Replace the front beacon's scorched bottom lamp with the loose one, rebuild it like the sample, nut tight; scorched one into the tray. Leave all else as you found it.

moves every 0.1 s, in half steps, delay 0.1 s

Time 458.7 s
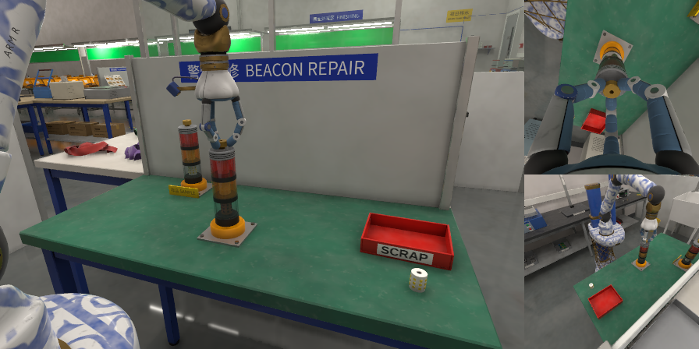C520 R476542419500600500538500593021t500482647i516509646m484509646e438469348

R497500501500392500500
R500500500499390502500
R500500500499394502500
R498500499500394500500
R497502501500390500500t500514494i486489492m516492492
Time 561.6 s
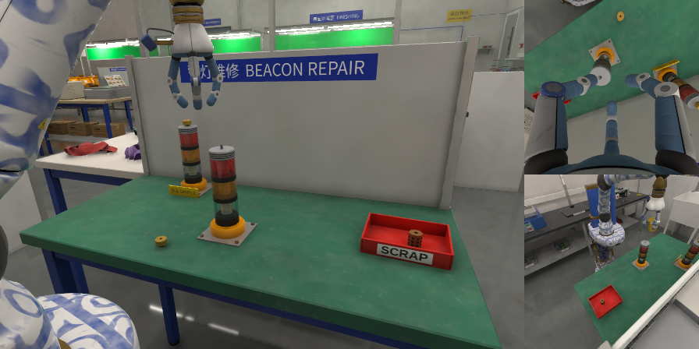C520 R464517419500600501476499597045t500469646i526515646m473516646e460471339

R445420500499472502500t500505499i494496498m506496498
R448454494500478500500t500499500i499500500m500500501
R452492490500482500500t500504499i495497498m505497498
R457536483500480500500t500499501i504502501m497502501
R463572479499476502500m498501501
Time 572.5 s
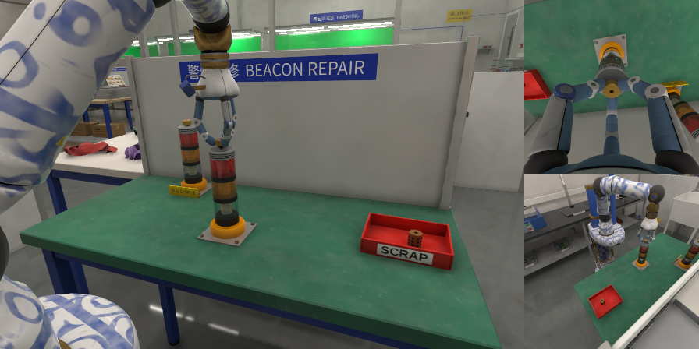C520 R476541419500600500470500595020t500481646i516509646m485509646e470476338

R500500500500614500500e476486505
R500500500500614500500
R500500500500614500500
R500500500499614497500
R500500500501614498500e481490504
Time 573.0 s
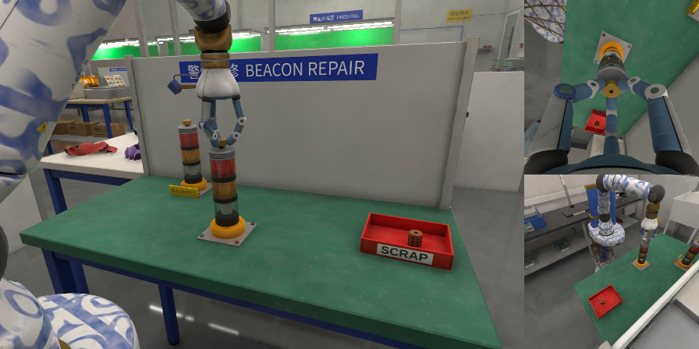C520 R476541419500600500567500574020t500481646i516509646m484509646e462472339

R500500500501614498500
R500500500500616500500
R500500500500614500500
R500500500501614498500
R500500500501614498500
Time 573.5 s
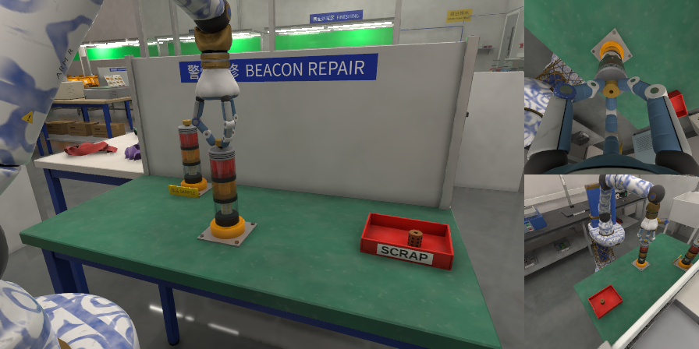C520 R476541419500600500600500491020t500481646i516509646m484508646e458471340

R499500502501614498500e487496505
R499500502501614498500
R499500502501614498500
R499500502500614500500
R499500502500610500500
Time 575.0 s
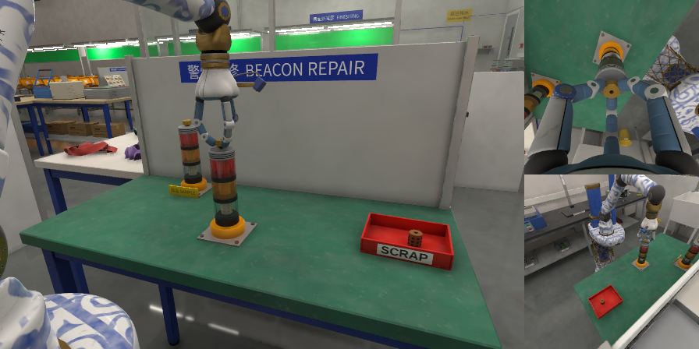C520 R476541419499600500447499415020t500482646i516509646m484509646e430471353

R500496500501532498500e437550553
R500496500501516498500
hold
hold
R502498501498496499500t500509496i488494494m511491494
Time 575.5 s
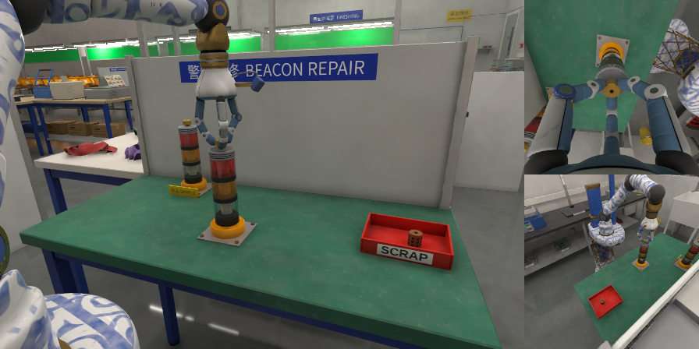C520 R476541419500600500432500427020t500482646i516509646m485509646e417480363

R502498501498488499500t500503499i496498498m504497498
R500498500500458500500t500499500i501500500m499500500
R501498498500424500500t500499500m499501500
R501500498499400502500t500498500i502500500m499501500
R500500500499390502500t500498500i502500500m499502500
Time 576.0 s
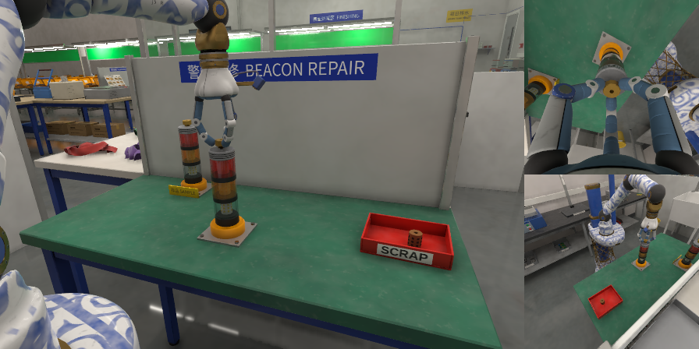C520 R476541419500600500474500403025t500479646i518510647m482510647e420477360

R500500500499386502500t500498499i502501499m499501499
R501500498500384500500i502501500m499501499e515486485
R501500498500386500500t500499500i502501500m499501500
R500500500499386502500t500499501m499501500
R500500500499388502500m499500500
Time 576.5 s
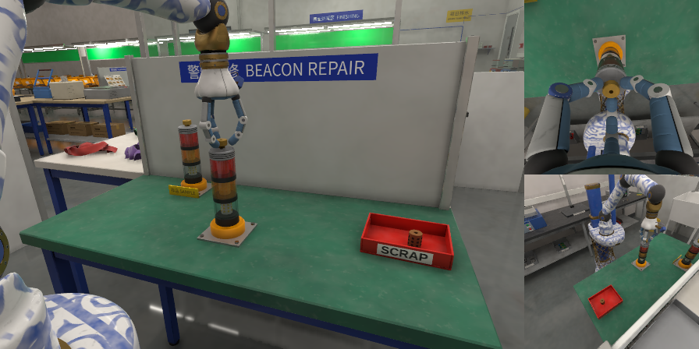C520 R476541419500600500562500422029t500477646i520511646m481512646e424474357

R502500501499386502500m499500500
R500500500499386502500t500499500
R501500498499386502500
R500500500499386502500
R500500500500386500500
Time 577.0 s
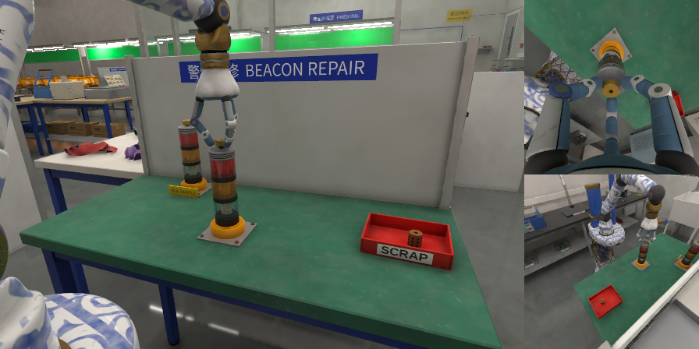C520 R476541419500600500599500514031t500476646i520512647m480512646e430471353

R500500500500386500500e510496491
R499498497499386502500
R500500500499386502500
R502500501499386502500
R500500500499386502500
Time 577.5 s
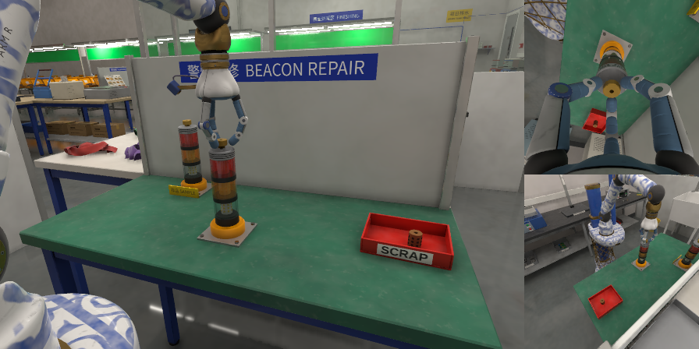C520 R476541419500600500538500592031t500476646i520512647m480512646e434470350

R498500499499386502500
R501500498500386500500
R501500498500384500500
R500498500499386502500
R500498500499386502500e510500498
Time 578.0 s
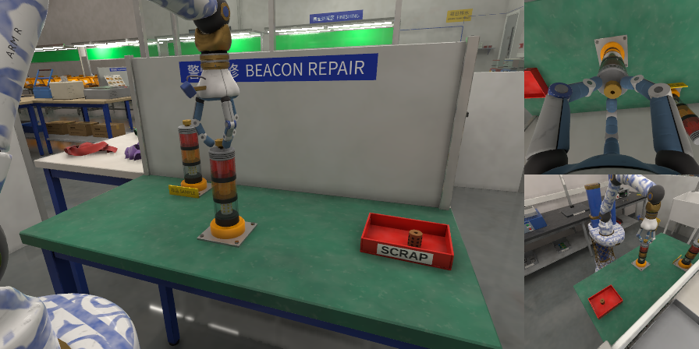C520 R476541419500600500431500573031t500476646i521512647m480512646e439469347

R502500501500386500500
R500500500500386500500
R501500498500386500500
R500500500499386502500
R500500500499386502500
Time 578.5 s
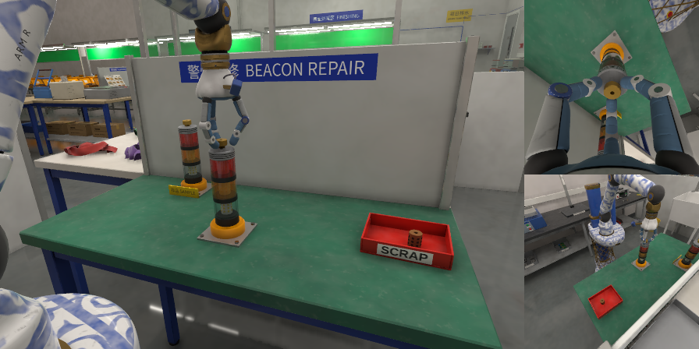C520 R476541419500600500401500489031t500476646i521512647m480512646e442469346

R500500500500390500500
R500498500500418500500
R498498499500444500500
R500500500500456500500
R500500500500460500500
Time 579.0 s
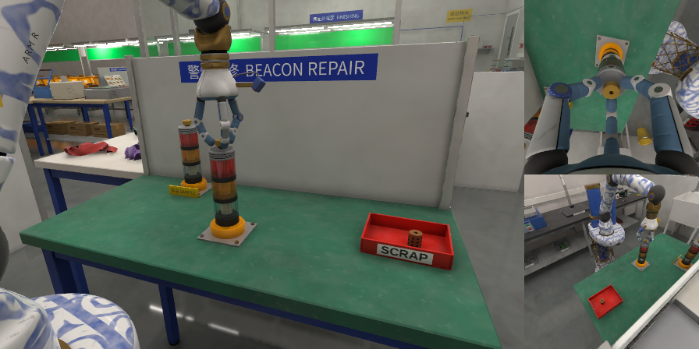C520 R476541419500600500440500420031t500476646i521512647m480512646e445468345

R500502500499462502500e526502492
R500504500499460502500e562506479
R501502498499460502500e588516469
R500498500502458501500e598528471
R497498503502456501500e601542475
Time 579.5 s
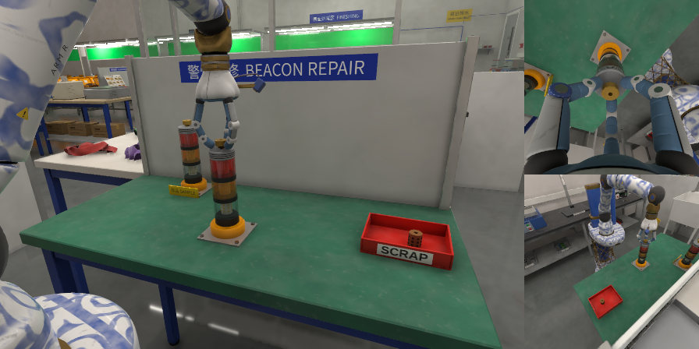C520 R476542418500600499468499405031t500476646i521512647m480512646e456470341

R497496503501458503500e601556484
R499496502501470503500e576548492
hold
hold
hold
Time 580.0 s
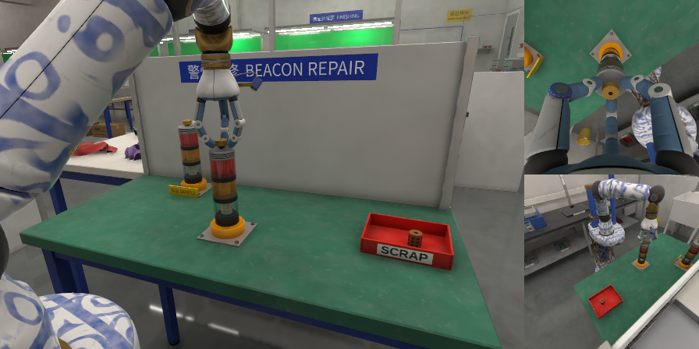C520 R477541419500600500493500400031t500476646i521512647m480512646e476480338

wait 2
Rt500503500i497498500m503498500
Rt500504500i496498500m504498500
Rt500504500i496498500
Rt500504500i495498500m504498500
R500498500t500504500i495498500m499500500
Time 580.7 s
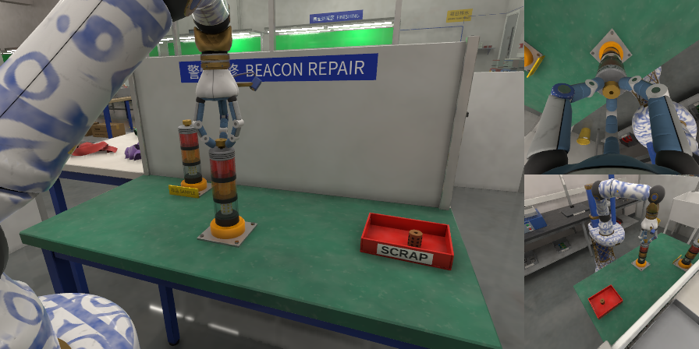C520 R476541419500600500493500400025t500479646i518510647m482510647e476480338

Rt500501500i498499499m502499499
Rt500505498i492495496m509495496
Rt500508496i488493493m514492493
R500500500501512498500m512493494
R500500500501548498500t500508496
R500498500500584500500i489494494
R500498500500604500500m511493494
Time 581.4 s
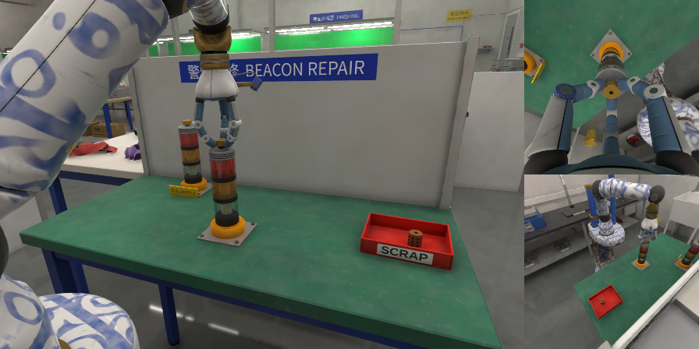C520 R476541419500600500479500402021t500481646i516509646m484510646e475479338

R500498500500612500500t500509496i487493493m512492494
R500498500501614498500t500510495i485492492m514491492e477486503
R502498501501614498500t500511495i484492491m515490492
R500498500500614500500
R500498500500614500500i483492491
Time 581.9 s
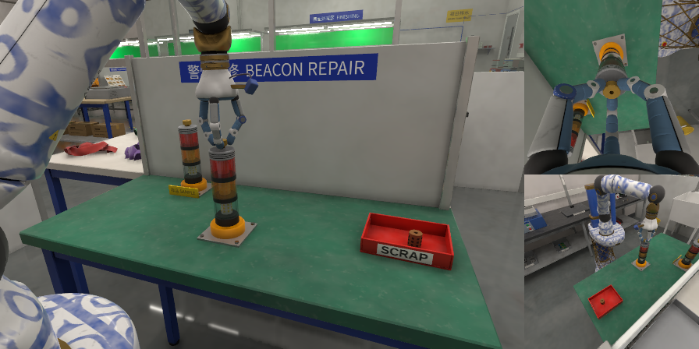C520 R476541419500600500406500465021t500482646i516509646m484510646e468475338

R502498501500614500500m514490492
R502498501501616498500
R502498501499614497500
R502498501498616499500
R502498501500614500500
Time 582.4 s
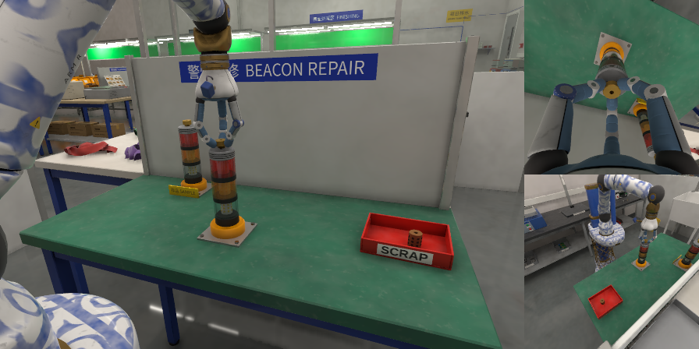C520 R476541419500600500422500563021t500482646i516509646m484510646e461472339

R502498501501614498500
R502498501501614498500e486496502
R502500501501614498500
R503500499500614500500
R501498498500614500500
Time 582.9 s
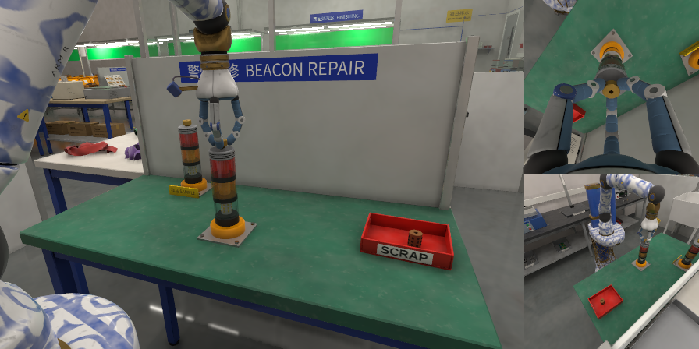C520 R476542419500600500525500597021t500481646i516508646m485509646e455470341

R500498500500614500500
R500498500501616498500
R500498500499614497500
R500500500501616498500
R500500500500614500500
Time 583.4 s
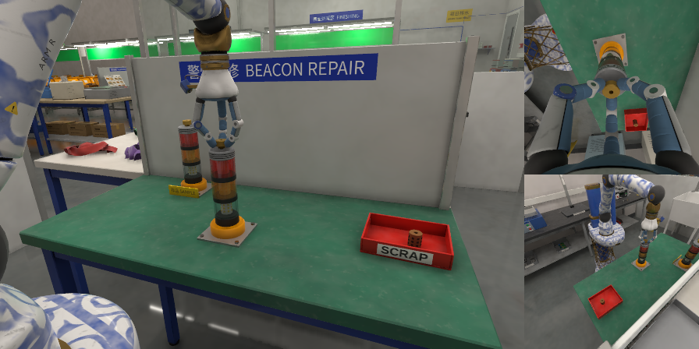C520 R476542419500600500596500528020t500481646i516508646m484509646e450469343

R500498500500614500500
R500498500501616498500
R500498500501614498500e490498502
R500498500501616498500
R500498500500612500500
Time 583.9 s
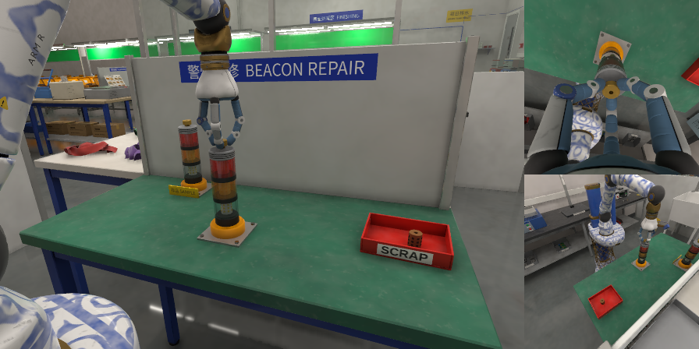C520 R476542419500600500579500439020t500481646i515509646m484509646e448469344

R500498500501614498500
R500498500501606498500
R499498502501578498500
R499498502500552500500
R499498502500542500500
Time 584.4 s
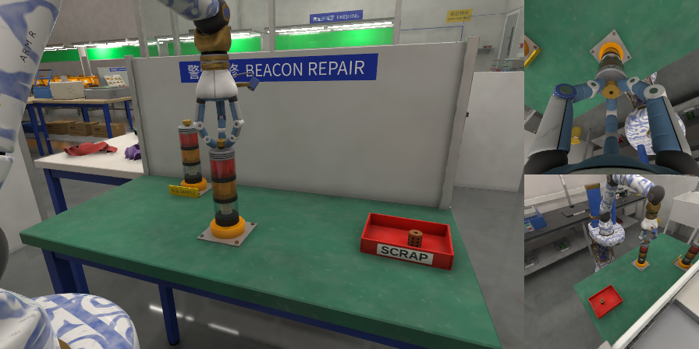C520 R476542419500600500499500400020t500482646i515509646m484509646e444468345

R499498502500540500500
R500500500498540499500e470504517
R500500500498540499500e436510535
R500500500498540499500t500509496i487494493m512491494e418518547
R500498500501542498500t500508496i488495494m510492495e413530553
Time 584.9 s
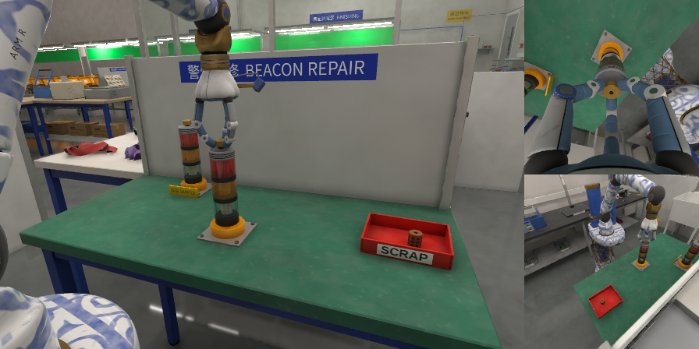C520 R476542419500600499462499408020t500482646i515509646m484509646e437469349

R500498500501542498500t500510496i486494493m512492494e414544560
R500496500501542498500t500511495i484492491m515490492e420556563
R500494500501526498500e450542543
R500496500499510497500
hold
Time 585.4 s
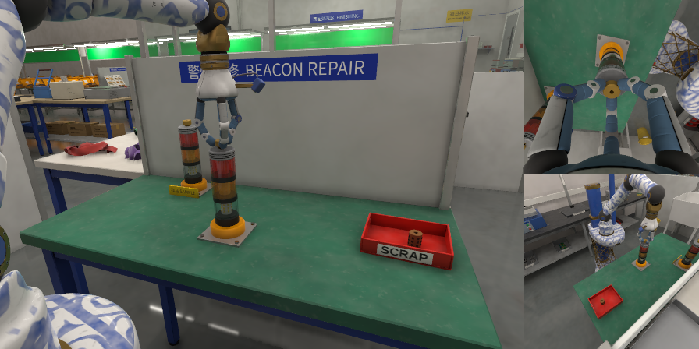C520 R476542419500600500433500426021t500482646i516509646m484509646e418480362

hold
R502496501500496500500t500506497i490495495m508495496
R502496501500488500500t500501500i499500500m501499500
R503496499500458500500t500499500i501500500m499500500
R503498499499424502500t500498500i501500500m498501500
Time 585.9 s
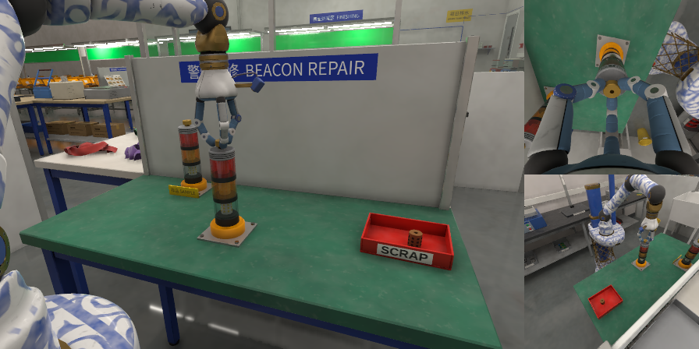C520 R476542419500600500435500424022t500481646i517510647m484510646e417480363

R503498497499400502500t500498500i501500499
R503500499499390502500t500497500i502500499m498502500
R501500498500388500500t500498500
R501500498500386500500
R501500498499384502500i501501500e517486486
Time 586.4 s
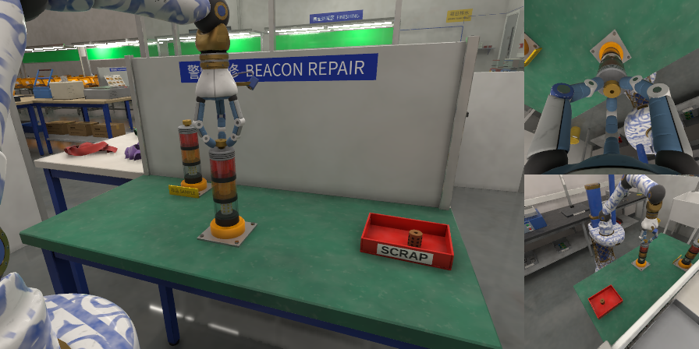C520 R476542419500600500515500401028t500478646i520511646m481511647e422475358

R501500498497386501500t500499500m499500500
R500500500498388499500
R501500498499386502500
R500500500499386502500
R502500501499384502500
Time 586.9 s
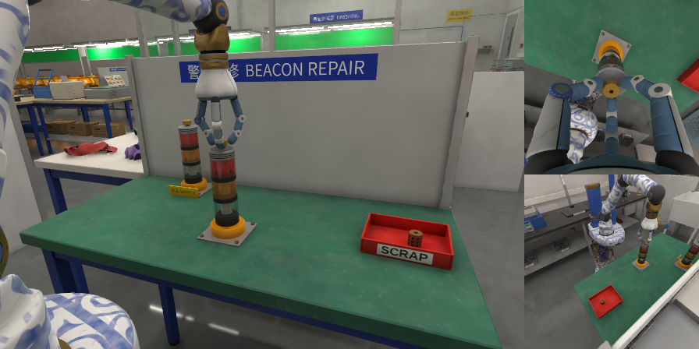C520 R476542419500600500593500463030t500477646i520512646m480512647e427472354

R500498500499384502500
R500500500499386502500
R500500500499386502500e512496492
R500500500499386502500
R501500498499386502500
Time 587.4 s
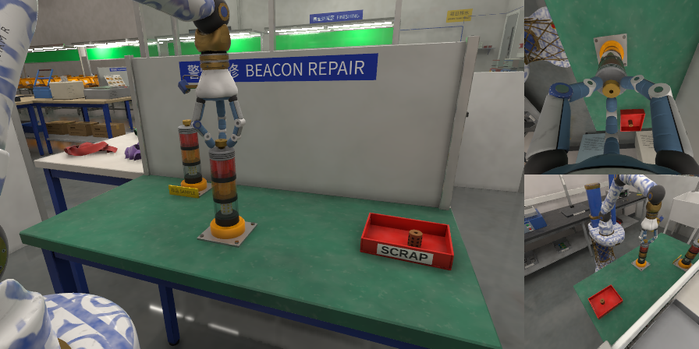C520 R476542419500600500572500569031t500476646i520512646m480512647e433470351

R501500498499386502500
R500500500499386502500
R500498500499386502500
R500498500499384502500
R500500500500386500500
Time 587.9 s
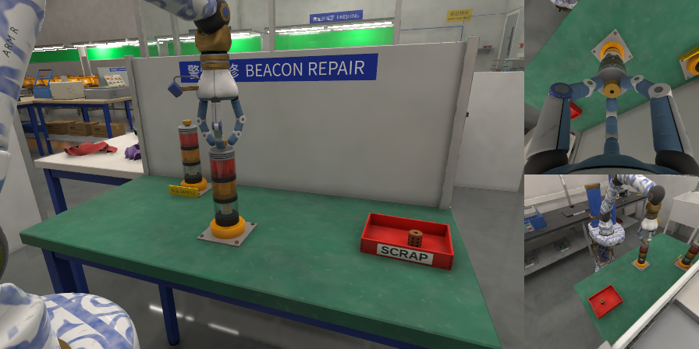C520 R476542419500600500487500599031t500476646i520512646m480512647e437469349

R500500500500386500500e509498495
R500500500499384502500
R500500500499386502500
R503500499499388502500
R501500498500386500500
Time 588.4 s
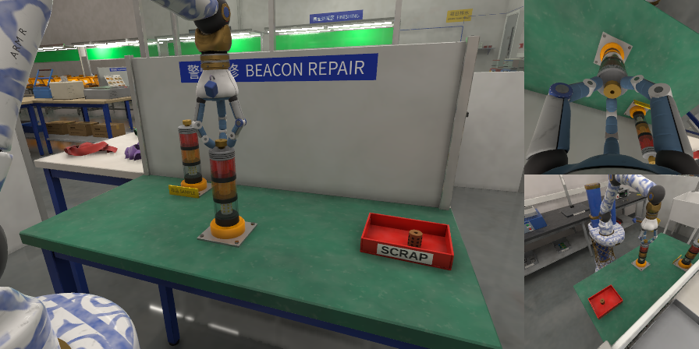C520 R476542419500600500404500530031t500476646i520512646m480511647e441469347

R500500500500386500500
R500498500499386502500
R500498500499392502500
R500500500500414500500
R500500500502442501500
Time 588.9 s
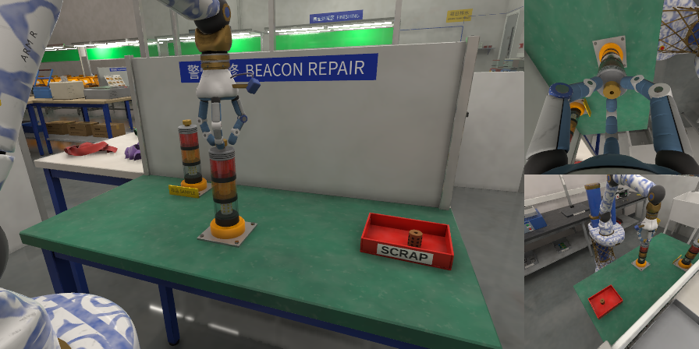C520 R476541419500600500424500436031t500476646i520512646m480511647e445468345

R500500500500458500500e498500499
R501500498499460502500
R498502499499460502500e528502491
R500502500499460502500e565508477
R500500500500460500500e588516469
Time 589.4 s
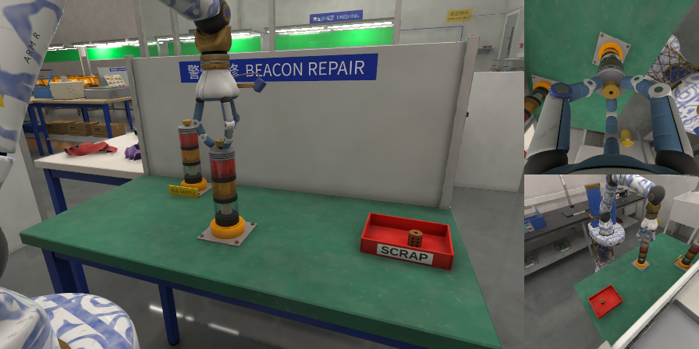C520 R476542419500600499452499412031t500476646i520512646m480511647e447469344

R500500500502458501500e596528471
R497498501502456501500e601542475
R497496501501458503500e601556484
R498494504502470501500e574546491
hold
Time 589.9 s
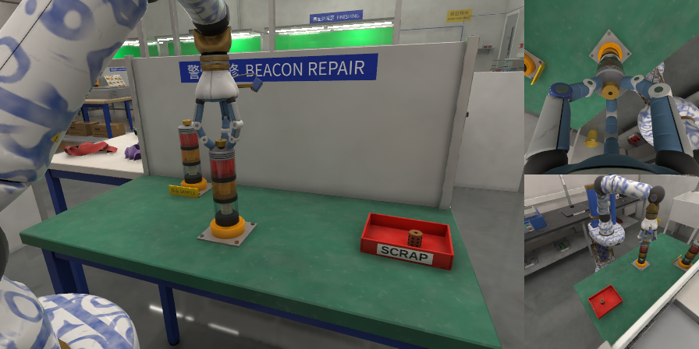C520 R476542418500600499488499401031t500476646i520512646m480511647e472477338

hold
Rm499500500
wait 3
R498500499
hold
hold
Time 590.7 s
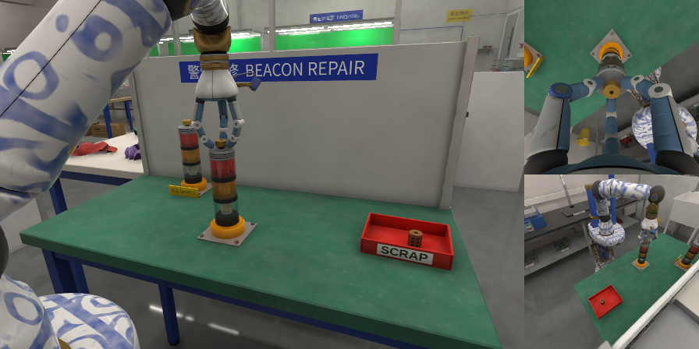C520 R476542419501600500493500400031t500476646i520512646m479512647e476480338

Rt500501500i499500500m502500500
Rt500504500i496498500m505498500
hold
Rt500504500i496498500m505497500
Rt500505500i496497500m505497500
Rt500503499i496498498m505497498
Rt500507497i490494495m510494494
R500500500t500512494i484491491m516490490
Rt500512494i484491491m517490490
R500498500500530500500m516491491
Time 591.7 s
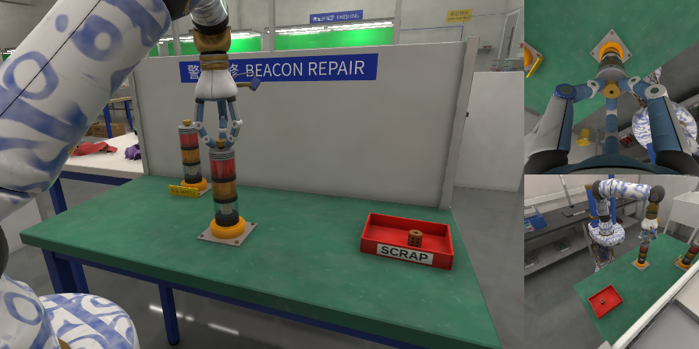C520 R476542419500600500493500400021t500481646i516510646m484509647e476480337

R500498500500570500500
R500498500500598500500
R500498500500608500500
R500498500500614500500
R500498500501614498500
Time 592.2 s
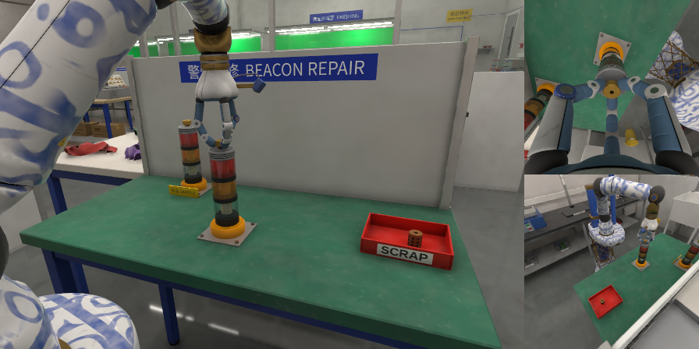C520 R476542419500600500436500423021t500482646i516509646m485510646e471477338

R500498500501614498500e479488504
R500498500500616500500
R500498500500616500500
R500498500500614500500
R500498500500614500500
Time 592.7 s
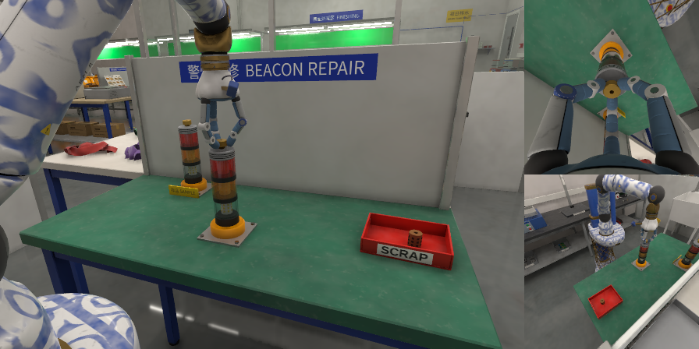C520 R476542419500600500401500516021t500482646i517509646m485510646e465473339

R500498500500612500500
R500498500499616497500i483493491m514489491
R500498500499616497500
R500498500500614500500
R500498500500614500500
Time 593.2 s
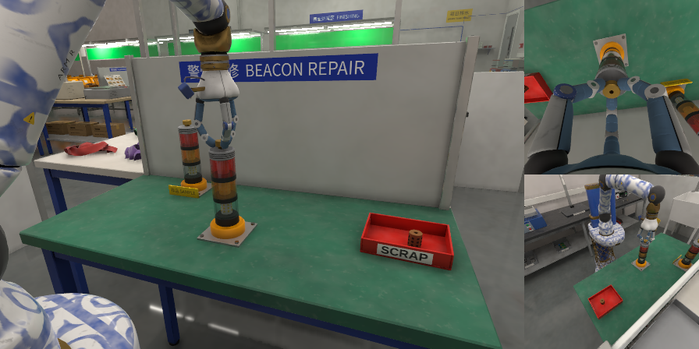C520 R476542419500600500463500593020t500481646i516509646m485509646e458471340

R498498499501614498500
R498498499501614498500e486496502
R500498500501614498500
R500498500500614500500i485493492
R500498500500614500500
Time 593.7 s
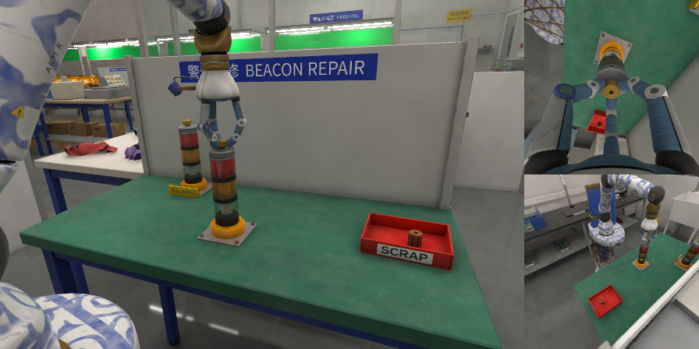C520 R476542419500600500562500579021t500481646i516509646m484509646e454470342

R500498500501614498500
R500498500501616498500
R500498500501616498500
R499498502501614498500
R499498502501616498500
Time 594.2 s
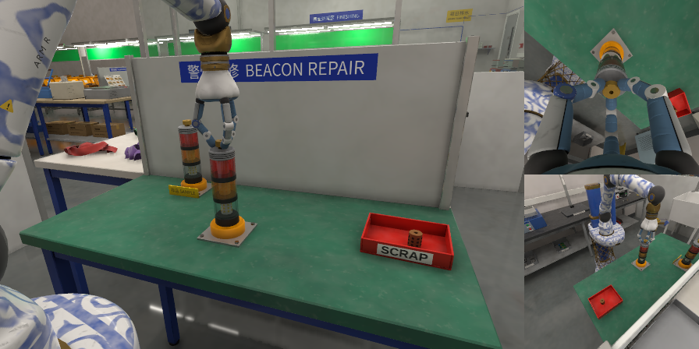C520 R476542419500600500599500487021t500481646i516509646m484509646e449469343

R499498502501614498500
R500498500501614498500e492498503
R500498500501614498500i486491492m516491491
R500498500500612500500
R499498502500594500500
